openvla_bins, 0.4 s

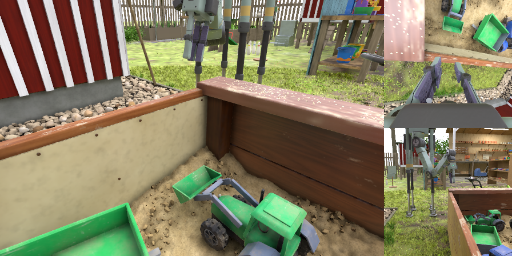R 0 -205 587, -18 96 21, -53 8 -84, 30. Camera 602, 0 -89 -46

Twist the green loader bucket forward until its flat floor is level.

153 123 56 160 149 134 64
